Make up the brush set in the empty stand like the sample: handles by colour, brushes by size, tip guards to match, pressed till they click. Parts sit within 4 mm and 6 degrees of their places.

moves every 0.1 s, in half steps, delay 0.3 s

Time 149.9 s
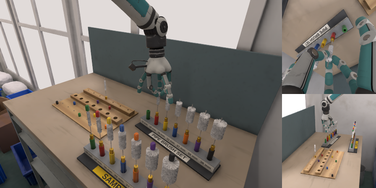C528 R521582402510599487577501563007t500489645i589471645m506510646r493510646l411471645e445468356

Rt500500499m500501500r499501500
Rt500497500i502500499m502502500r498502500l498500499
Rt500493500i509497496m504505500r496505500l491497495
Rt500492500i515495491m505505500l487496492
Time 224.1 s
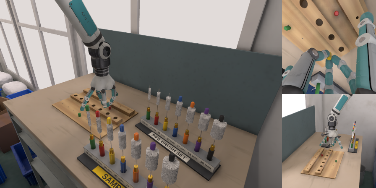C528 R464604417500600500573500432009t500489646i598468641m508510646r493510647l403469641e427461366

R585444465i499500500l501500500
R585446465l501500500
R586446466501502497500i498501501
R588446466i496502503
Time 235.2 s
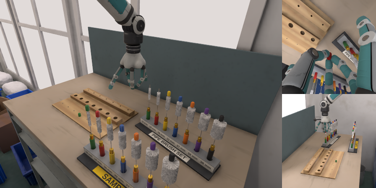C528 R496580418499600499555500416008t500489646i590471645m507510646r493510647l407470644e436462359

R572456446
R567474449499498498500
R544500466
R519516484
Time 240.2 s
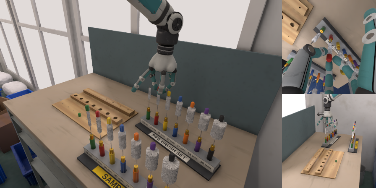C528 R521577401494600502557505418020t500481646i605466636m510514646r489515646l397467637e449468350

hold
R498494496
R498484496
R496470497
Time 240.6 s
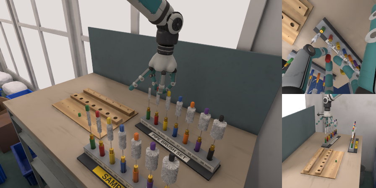C528 R521577401494600502557505418022t500481647i612464630m511515646r489515646l387463629e449468350

R487454500
R469448504500498500500
R440476513499496498500
R412512519499496498500
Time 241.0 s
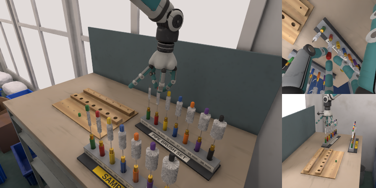C528 R521574401494600502557505418022t500481647i613463629m511515646r489515646l387463629e448466350

R400534523499494498500
R402540522499494498500
R404544521500494500500
R404544521500494500500
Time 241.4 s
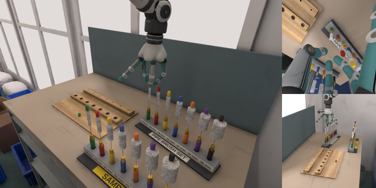C528 R509570404495600501558504419022t500481647i613463629m511515646r489515646l387463629e440458350

R406544520501494497500
R406544520501494497500
R406546520500494500500
R406546522500494500500
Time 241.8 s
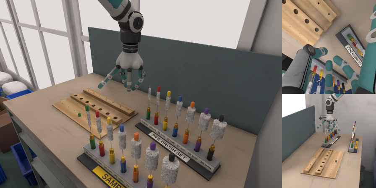C528 R488579410496600501562503422022t500481647i613463629m511515646r489515646l387463629e432454353

R408548521500494500500
R407548519502494499500
R407548519501494497500
R407548519501494497500
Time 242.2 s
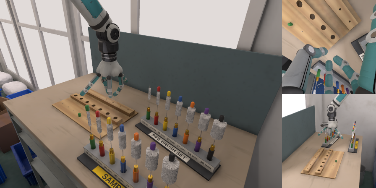C528 R467590415498600500566502425022t500481647i613463629m511515646r489515646l387463629e425454358

R407550519500494500500
R410552520500494500500
R418552519502494499500
R427550514502494499500
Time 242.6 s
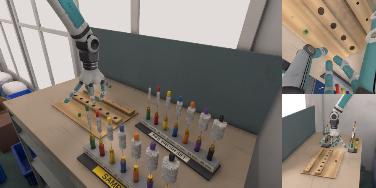C528 R447601420500600500569500428022t500481647i613463629m511515646r489515646l387463629e418456366

R451538508
R473526504
R491512500
hold
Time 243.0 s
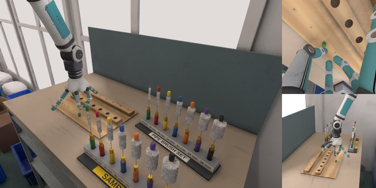C528 R429613425500600500572500431022t500481647i613463629m511515646r489515646l387463629e411462375

hold
R498498496
hold
hold
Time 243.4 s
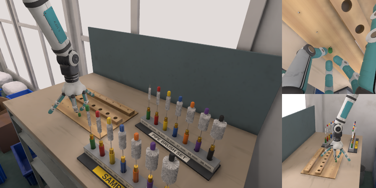C528 R426617425500600500573500431022t500481647i613463629m511515646r489515646l387463629e410465378

R501500497500496500500
R503502496500490500500
R505506496500484500500
R507510497500478500500
R505516497500476500500
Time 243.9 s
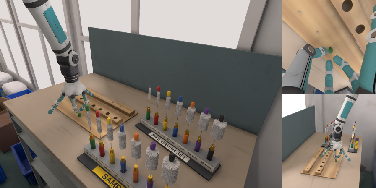C528 R426617425500600500573500432022t500481647i613463629m511515646r489515646l387463629e410465378

R501520497500480500500t500502500m499499500r500499500
R498522496500490500500t500505500m497496500r502497500
R499520498
R499512498t500505500m497496500r503497500
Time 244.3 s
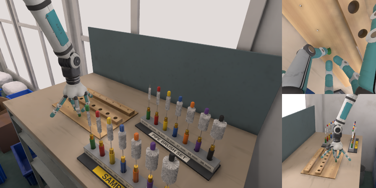C528 R427619425500600500583500444022t500481647i613463629m511515646r489515646l387463629e411467379

Rt500505500m497496500r503497500
Rr503497500
Rt500500499m500500499r502496500
R500496496t500504497i499500501m498497497r501498498
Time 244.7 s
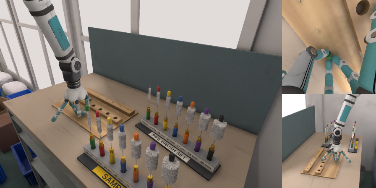C528 R427624425500600500585500448013t500486647i613463629m508512647r491513646l387463629e412470381

R501486497t500508496i495502504m496494496r503496497l503501502
R504472498t500508496i494502505l507502506
R522454494500502500500i494502505r503496497
R541438489500504500500i494502505l506502505
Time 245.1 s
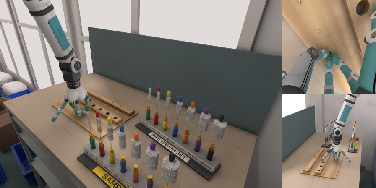C528 R427624425500600500585500448010t500487647i613463629m508511647r492511647l387463629e412470381

R562432486500504500500i494502505l506502505
R576434484500504500500i494502504l506502505
R585438484500506500500i494502504l506502504
R585440484500506500500i493502504
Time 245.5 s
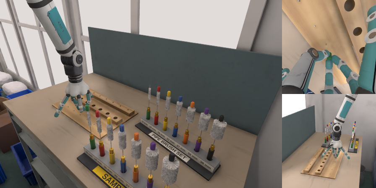C528 R431615424500600500584500446009t500489646i606466635m507511647r492511646l394465635e413464376

R585442484500506500500i493502504
R587444483500506500500i493502504l504501502
R589442483499504498500i493502503l505502503
R586444482499504498500
